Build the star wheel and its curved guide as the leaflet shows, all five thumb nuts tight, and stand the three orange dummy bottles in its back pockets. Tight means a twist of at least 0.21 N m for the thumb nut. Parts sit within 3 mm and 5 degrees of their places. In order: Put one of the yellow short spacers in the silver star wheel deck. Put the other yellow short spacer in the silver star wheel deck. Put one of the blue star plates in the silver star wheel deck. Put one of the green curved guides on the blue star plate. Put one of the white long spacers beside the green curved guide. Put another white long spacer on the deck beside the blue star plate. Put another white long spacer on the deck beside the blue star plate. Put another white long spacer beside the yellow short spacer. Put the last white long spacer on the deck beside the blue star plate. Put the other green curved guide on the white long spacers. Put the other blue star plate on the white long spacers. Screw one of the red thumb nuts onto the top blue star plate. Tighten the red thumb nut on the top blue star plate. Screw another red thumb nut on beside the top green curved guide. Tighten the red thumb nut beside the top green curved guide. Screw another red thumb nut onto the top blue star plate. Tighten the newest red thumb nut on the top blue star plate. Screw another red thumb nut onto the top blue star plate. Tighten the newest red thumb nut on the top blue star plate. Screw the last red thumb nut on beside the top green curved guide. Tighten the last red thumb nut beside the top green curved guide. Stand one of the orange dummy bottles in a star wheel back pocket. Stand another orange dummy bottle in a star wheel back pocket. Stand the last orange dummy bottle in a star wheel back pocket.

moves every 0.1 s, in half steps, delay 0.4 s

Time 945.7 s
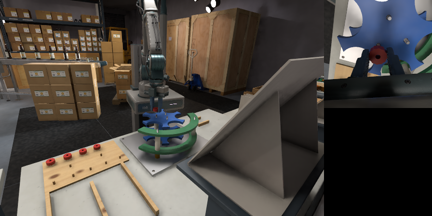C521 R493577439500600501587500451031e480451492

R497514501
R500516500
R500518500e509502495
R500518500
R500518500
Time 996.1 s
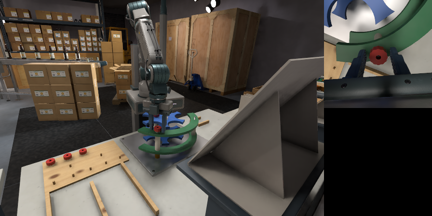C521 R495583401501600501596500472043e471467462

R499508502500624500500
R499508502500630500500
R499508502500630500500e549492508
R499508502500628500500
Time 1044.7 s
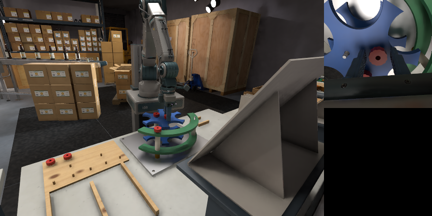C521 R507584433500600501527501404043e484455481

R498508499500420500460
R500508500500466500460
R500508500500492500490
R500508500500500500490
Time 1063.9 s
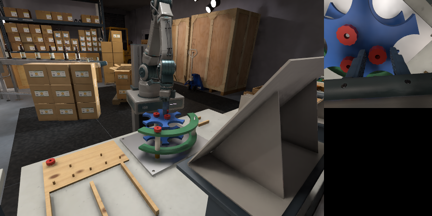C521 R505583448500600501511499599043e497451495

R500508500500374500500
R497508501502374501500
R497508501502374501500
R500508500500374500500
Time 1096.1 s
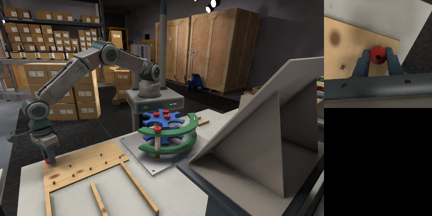C521 R386614387501600500414501551029e433509445

R615458536502424501500
R621468538502424501500
R623476539500424500500
R625478538500424500500
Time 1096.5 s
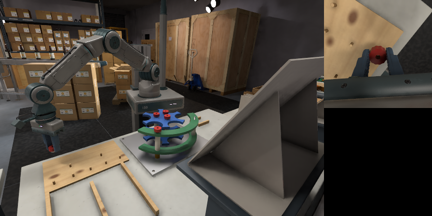C521 R394599390501600500403501525029e437494450

R625480538500424500500
R625480538502422501500
R623480537503424499500
R625480538501424498500
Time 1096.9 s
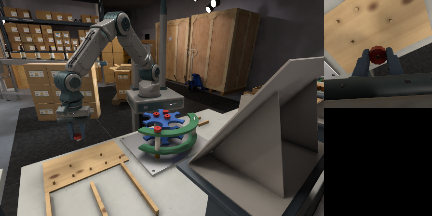C521 R418590397500600500404500472029e448477459

R623482539501424498500
R623482539500424500500
R625482538500424500500
R625480538500424500500
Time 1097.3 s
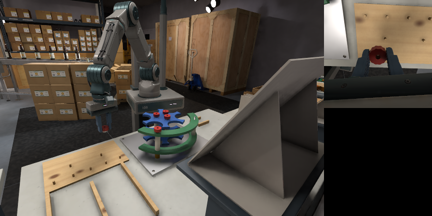C521 R443585404500600500432500426029e457466467

R625480538502424501500
R623480539502424501500
R625480538501424498500
R625480538501424498500
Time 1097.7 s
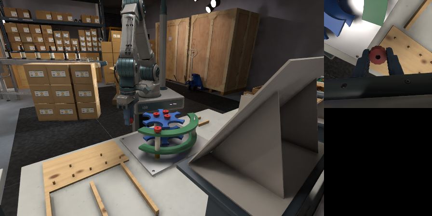C521 R468579412500600500480500402029e465459475

R623482537500424500500
R623484537500424500500
R624486539500424500500
R624492539503426499500
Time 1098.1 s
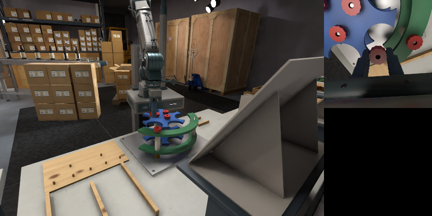C521 R493573420500600500533500406029e472455481

R618512535503428499500
R604532531501432498500
R571552521500444500500
R540558513500458500500
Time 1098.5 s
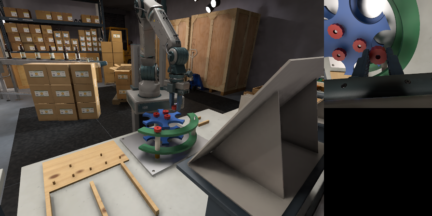C521 R518568427500600500577500436029e478454483

R516548504500476500500
R504530502
hold
hold
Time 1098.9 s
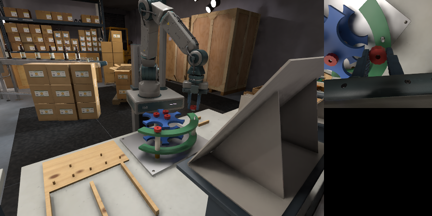C521 R539572433500600501598500478029e484458475

hold
hold
hold
R499510497
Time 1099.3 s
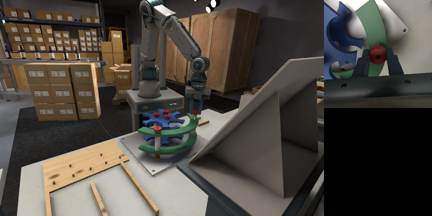C521 R541578434500600501599500489029e486461471

R499514497501500498500
R498518499
R499518502
R500518500
R500518500
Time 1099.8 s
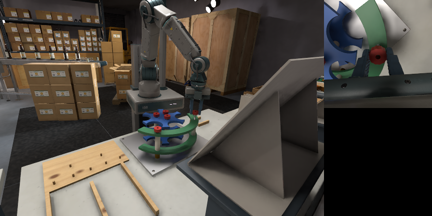C521 R541578434500600501599500488029e486461471

R500518500
R500500500
hold
hold
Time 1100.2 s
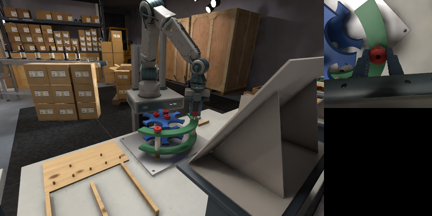C521 R541580434500600501599500488029e486462469

hold
hold
hold
hold
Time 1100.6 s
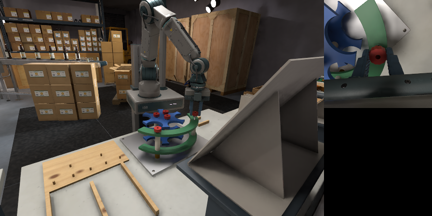C521 R541579434501600501599500488029e486462470

hold
R500510500497500501500
R500514500
R502516501
R500518500
R500520500
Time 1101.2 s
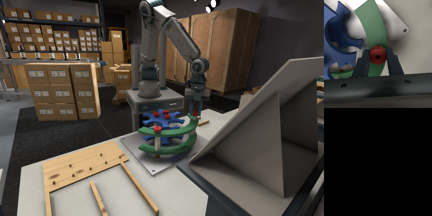C521 R541579434500600501599500488029e486462470

hold
hold
hold
R498510499
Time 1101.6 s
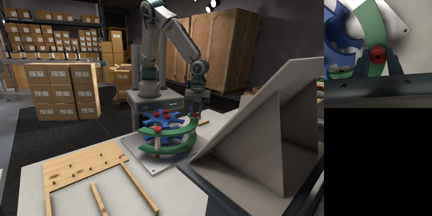C521 R541581434500600500599500488029e487462469

R498512499503508499500
R497510501503550499500
R498508499500596500500
R500508500500624500500
R500508500500628500500
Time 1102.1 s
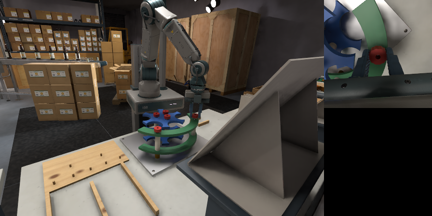C521 R541582434500600500599500488029e487463468

R500508500500628500500
R500508500500628500500
R500506500500628500500
R500506500500628500500
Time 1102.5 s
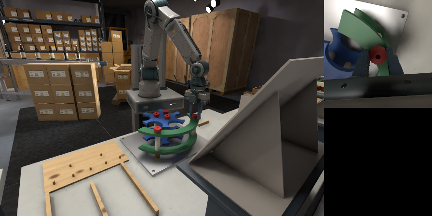C521 R541582434500600501571501430029e491462471

R500506500500628500500
R500506500500628500500
R500506500500628500500
R500506500501628498500
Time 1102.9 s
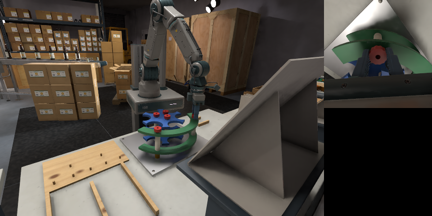C521 R541583434500600501490501401029e498460476

R500506500501628498500
R500506500500628500500
R500506500500628500500
R500506500501628498500
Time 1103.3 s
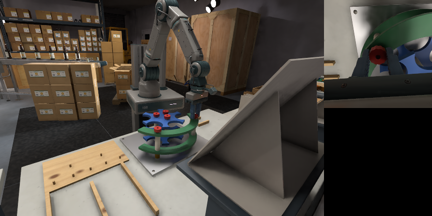C521 R541583434500600501416500446029e504459480

R500506500501628498500
R499506502502628501500
R499506502502628501500
R499506502500628500500
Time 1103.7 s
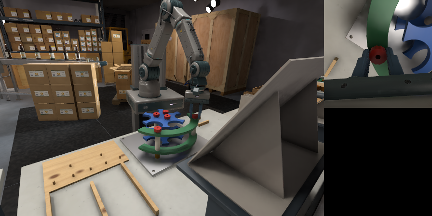C521 R541583434500600501405500532029e510459484

R499506502500628500500
R499506502502620501500
R499506502502578501500
R499506502500532500500
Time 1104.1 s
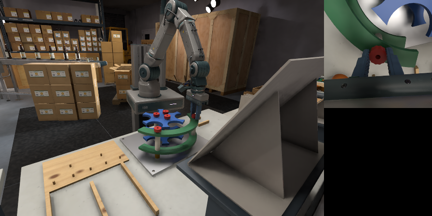C521 R541583434500600501466499594029e515460488

hold
hold
R500502500
hold
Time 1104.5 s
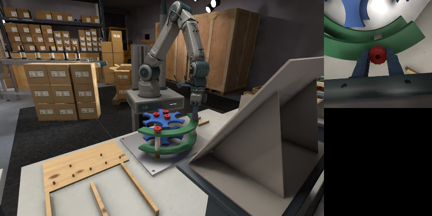C521 R541583434500600501533499594029e521461491

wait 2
R499504502500498500514
R499506502500488500500
R499508502500450500500
R500510500500410500500
R498510499500386500500
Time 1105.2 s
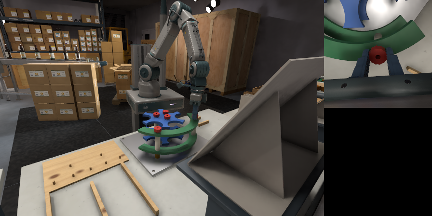C521 R541583434500600501533499594031e521461492

R498508499500380500500
R500508500500380500500
R500508500500382500500
R500508500500382500500
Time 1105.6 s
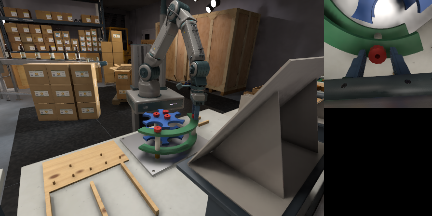C521 R541583434500600501492499600043e519461490

R500508500500380500500
R500508500500380500500
R498508499500380500500
R498508499500382500500
